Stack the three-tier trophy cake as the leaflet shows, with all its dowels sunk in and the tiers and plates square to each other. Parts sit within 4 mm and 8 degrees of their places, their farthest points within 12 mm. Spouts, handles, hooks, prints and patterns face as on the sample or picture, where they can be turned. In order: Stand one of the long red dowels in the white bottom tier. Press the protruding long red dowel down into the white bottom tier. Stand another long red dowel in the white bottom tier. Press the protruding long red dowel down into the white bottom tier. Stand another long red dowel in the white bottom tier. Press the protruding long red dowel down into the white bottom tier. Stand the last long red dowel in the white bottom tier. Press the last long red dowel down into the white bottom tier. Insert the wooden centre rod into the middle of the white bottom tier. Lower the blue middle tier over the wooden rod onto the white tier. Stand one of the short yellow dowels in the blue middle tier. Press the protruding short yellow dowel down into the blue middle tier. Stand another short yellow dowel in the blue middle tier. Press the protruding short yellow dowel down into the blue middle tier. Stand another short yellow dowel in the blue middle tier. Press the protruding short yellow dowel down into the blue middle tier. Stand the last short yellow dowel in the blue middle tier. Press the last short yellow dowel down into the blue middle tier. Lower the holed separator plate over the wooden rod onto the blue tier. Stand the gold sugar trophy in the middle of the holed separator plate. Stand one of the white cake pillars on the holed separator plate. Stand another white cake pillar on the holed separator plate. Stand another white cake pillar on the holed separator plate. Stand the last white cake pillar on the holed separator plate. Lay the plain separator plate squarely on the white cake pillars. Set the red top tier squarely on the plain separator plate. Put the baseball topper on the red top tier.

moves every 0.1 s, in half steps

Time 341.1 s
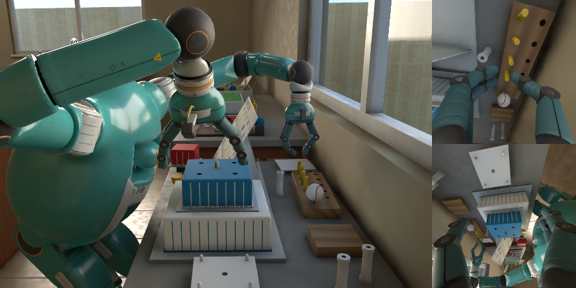C514 R493548417505591542401501510126t500428645i512571647m488571647e421521378 L562582537501600494600500506019t500519644i512483645m488483645e523520605

L517524560
L517524560504500498500
L517522558504498498500i500499500m500499500e485504526
L514518552504498500500e485500522
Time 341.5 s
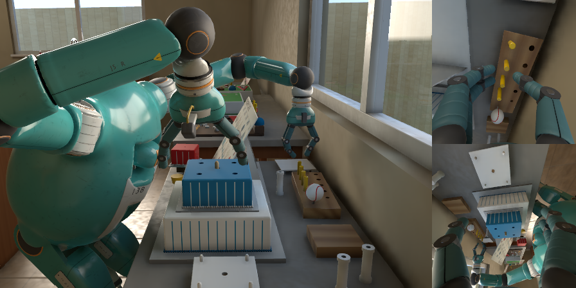C514 R493548417505591542401501510126t500428645i512571647m488571647e421520378 L566587550501600498600499507030t500524646i512477647m488477647e520521611

L513516544e488502519
L510516535502498500500
L509512527
L508508521502500500500
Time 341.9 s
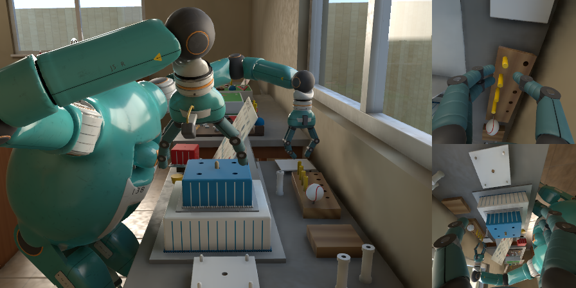C514 R493549417505591542401500510126t500428645i512571647m488571647e421520378 L568590558501600499600500508030t500524646i512477647m488477647e518522614

L504504517
L501502508
L502502502
hold
